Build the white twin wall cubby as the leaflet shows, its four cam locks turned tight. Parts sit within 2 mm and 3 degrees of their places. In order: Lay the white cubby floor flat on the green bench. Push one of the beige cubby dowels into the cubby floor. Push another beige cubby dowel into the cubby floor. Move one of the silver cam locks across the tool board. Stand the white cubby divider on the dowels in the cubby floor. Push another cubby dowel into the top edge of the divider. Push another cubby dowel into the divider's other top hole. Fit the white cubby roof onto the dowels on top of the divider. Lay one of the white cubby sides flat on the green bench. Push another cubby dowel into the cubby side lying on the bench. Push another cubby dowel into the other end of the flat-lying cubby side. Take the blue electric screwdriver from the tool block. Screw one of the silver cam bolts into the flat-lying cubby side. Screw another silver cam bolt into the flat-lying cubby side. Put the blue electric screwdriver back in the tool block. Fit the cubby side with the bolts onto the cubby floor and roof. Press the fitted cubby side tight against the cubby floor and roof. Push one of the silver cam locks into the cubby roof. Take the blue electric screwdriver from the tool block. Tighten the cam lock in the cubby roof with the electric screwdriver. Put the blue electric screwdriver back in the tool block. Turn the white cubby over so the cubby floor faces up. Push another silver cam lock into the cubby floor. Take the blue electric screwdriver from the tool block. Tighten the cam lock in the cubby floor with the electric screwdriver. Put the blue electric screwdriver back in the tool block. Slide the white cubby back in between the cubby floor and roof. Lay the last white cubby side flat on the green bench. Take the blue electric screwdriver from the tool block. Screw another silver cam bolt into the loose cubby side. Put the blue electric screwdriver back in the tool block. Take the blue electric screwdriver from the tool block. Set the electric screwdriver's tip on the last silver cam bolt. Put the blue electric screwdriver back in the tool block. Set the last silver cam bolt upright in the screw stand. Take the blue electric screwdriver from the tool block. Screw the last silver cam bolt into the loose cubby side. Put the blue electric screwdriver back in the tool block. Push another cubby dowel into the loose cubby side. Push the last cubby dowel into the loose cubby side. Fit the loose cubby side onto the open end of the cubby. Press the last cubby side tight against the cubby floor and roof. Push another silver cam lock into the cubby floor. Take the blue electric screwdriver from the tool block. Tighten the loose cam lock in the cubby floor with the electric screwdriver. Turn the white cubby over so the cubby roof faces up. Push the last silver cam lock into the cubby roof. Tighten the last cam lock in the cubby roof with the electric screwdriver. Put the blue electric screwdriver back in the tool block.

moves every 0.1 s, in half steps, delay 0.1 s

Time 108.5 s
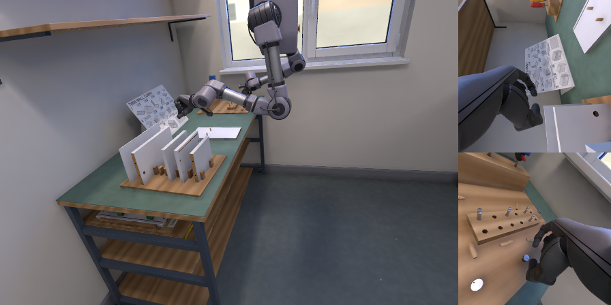C528 R516642714500600500474500597013t515526608i523566610m505543574r489540566l473537559e598572665 L423597545418557500515521403006t516469608i522438610m505457574r489460566l473462559e543587507

Rt500480516i502524516m500512533r500502526l501497514
Rt500470514i503532512m500540547r499529551l499511539
Rt500469507i502528504m500559538r496557550l492543547
Ri501514499m500544519r495558530l487564530
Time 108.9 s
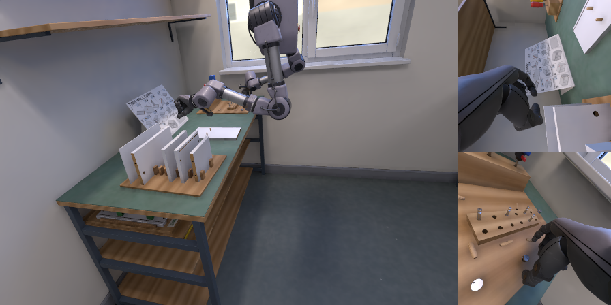C528 R516642714500600500474500597075t515498625i525599626m505577622r488563616l472547598e598572665 L423597545418557500515521403006t516469608i522438610m505457574r489460566l473462559e543587507

Ri501506498m500525502r496542506l490550508
Rt501496499i500502499m500511499r498517498l494527494
Rr499509498l498510495
Ri500501500m500505500
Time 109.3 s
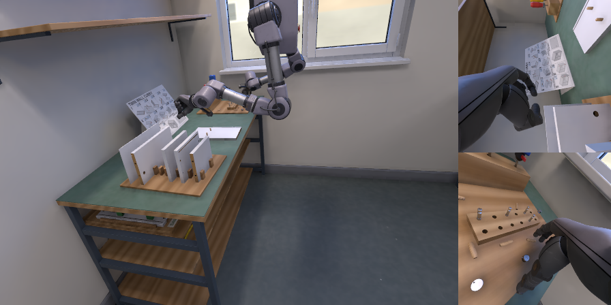C528 R516642714500600500474500597096t515488623i526605624m505605625r484604622l461599604e598572665 L423597545418557500515521403006t516469608i522438610m505457574r489460566l473462559e543587507

Rr500502500
R498480499502500501500t500503501i499492501m500495500r500495500l504482506
R492444499501498503500t500507501i499488501m500491500r501491500l505478507
R471432497503490503500t500510501i499486501m500488500r501489500l505478505
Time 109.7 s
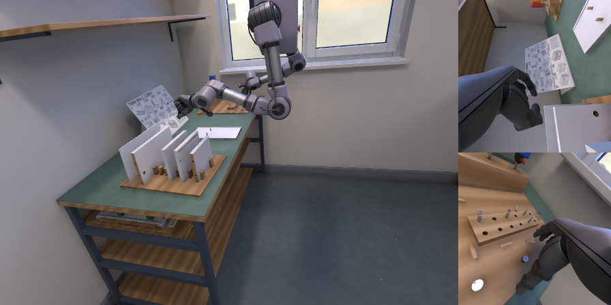C528 R515636713500600500474499597094t516490624i525598625m505601625r484601622l463587608e600570668 L423597544418557500515521403006t516469608i522438610m505457574r489460566l473462559e543587507

R444448494504480506500t499511500i499489500m500489500r501489500l503485501
R420474489505474509500t499510500i499489500m500489500r501489500l502491500
R408490488507470509500t500511500i499489500m500489500r501489500l501496500
R401496487509466510500t500511500i499489500m500489500r501489500l500498500
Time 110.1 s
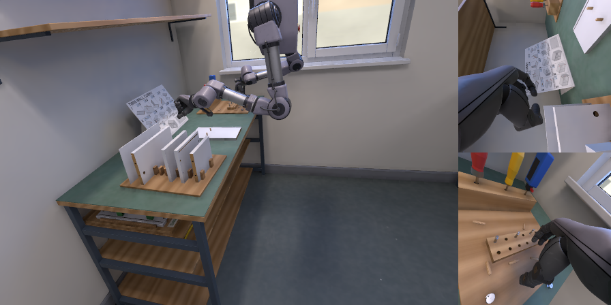C528 R500629712494600504458494590067t515504624i524584625m505587625r486588622l467573609e593574667 L423597544418557500515521403006t516469608i522438610m505457574r489460566l473462559e543588507

R399496487508464512500t500512500i499489500m500489500r501489500
R424498490507474509500t500511500i499494500m500489500r501489500
R463500495t500511500i500495500m500490500r501494500
R492500499t500505500i500496500m500495500r500495500
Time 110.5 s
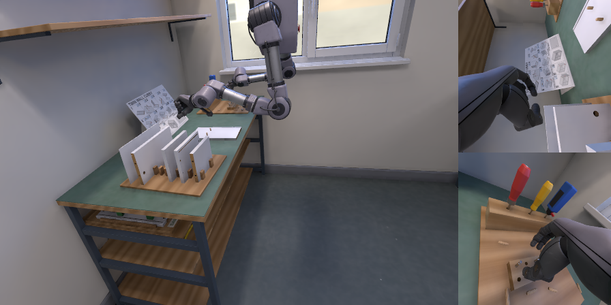C528 R484629710487599507442487581042t515517624i523574625m505574625r487575622l467572609e583581661 L423597544418557500515521403006t516469608i522438610m505457574r489460566l473462559e543588507

Rt500503500m500497500r500496500
Rt500499500i500499500m500501500
Rt500504500i500498500m500498500
R503500499500498500500t500502500i500499500m500499500 B500501500
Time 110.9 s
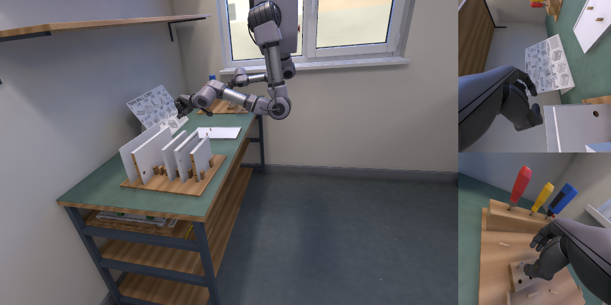C528 R484629710487599507442487581037t515520624i523571625m505572625r487571622l467572609e583581661 L423597544418557500515521403006t516469608i522438610m505457574r489460566l473462559e543587507

Rt500503500i500498500m500499500 B498504500
R500502500500500500500i500501500 B496509500
B494515500
B492520500
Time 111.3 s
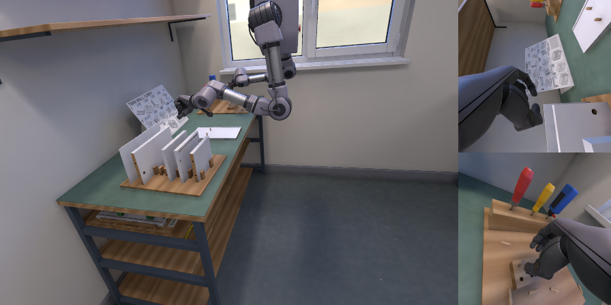C528 R485629706487599507442487580033t515522624i523570625m505571625r487571622l467572609e583581658 L424597541418557500515521404006t516469608i522438610m505457574r489460566l473462559e543588503

B491524500
B489529500
B487534499
B485538499
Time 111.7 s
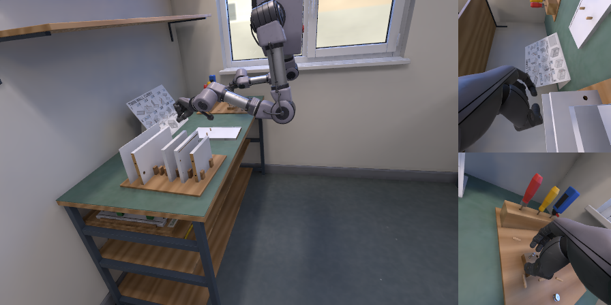C528 R486629693487599507442487580033t515523624i523571625m505571625r487571622l467572609e585581645 L425597528418557500515521403006t516469608i522438610m505457574r489460566l473462559e545588490

B484542500
B482547500
B481550500
B479552499
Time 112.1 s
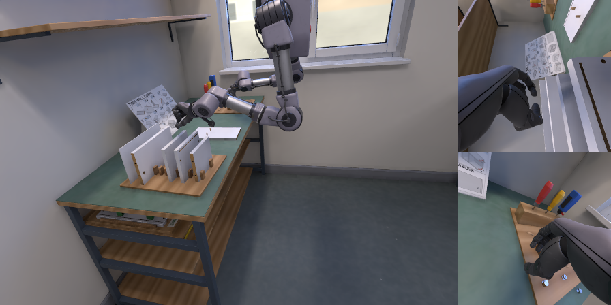C528 R489629672487599507442487580033t515523624i523571625m505571625r487571622l467572609e588581624 L428597507418557500515521403006t516469608i522438610m505457574r489460566l473462559e547588470

B478555499
B477559500
B476562500
B475563499
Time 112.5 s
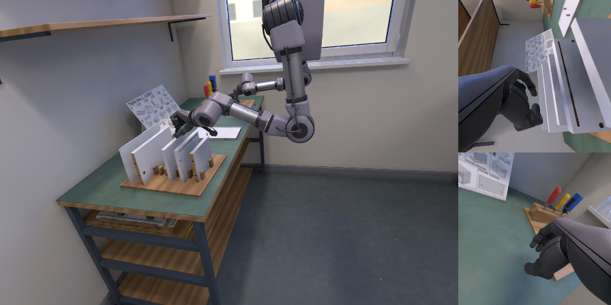C528 R493629645487599507442487581033t515523624i523571625m505571625r487571622l467572609e591581597 L431597480418557500515521403006t516469608i522438610m505457574r489460566l473462559e551588443

B475565499
B474567500
B473569500
B473569499
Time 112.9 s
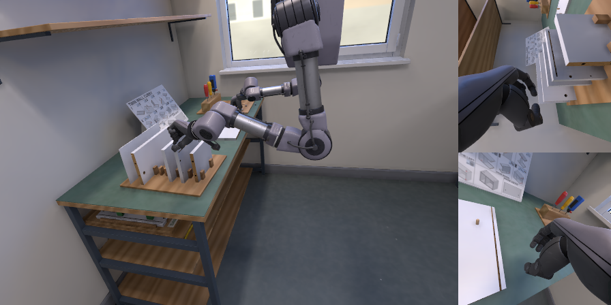C528 R497629615487599507442487581033t515523624i523571625m505571625r487571622l467572609e595581566 L435597450418557500515521403006t516469608i522438610m505457574r489460566l473462559e554587412

B473571499
B473570500
B472571500
B473569499
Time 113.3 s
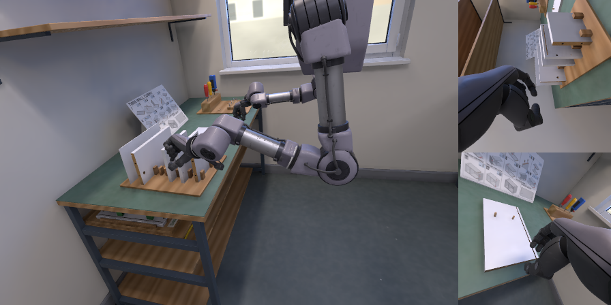C528 R501629582487599507442487581033t515523624i523571625m505571625r487571622l467572609e599581534 L439597418418557500515521403006t516469608i522438610m505457574r489460566l473462559e558587380

B473568499
B473568500
B475565500
B476563499
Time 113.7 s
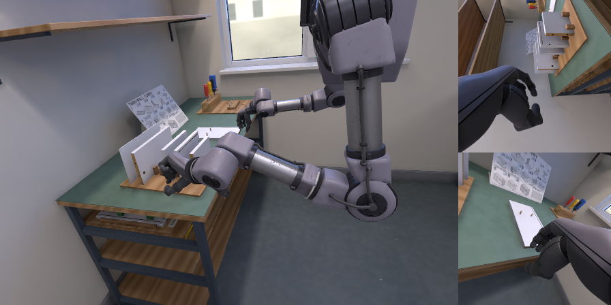C528 R505629551487599507443487581033t515523624i523571625m505571625r487571622l467572609e603581503 L443597387418557500515521403006t516469608i522438610m505457574r489460566l473462559e562587349

B476562499
B476560500
B477557500
B479553500
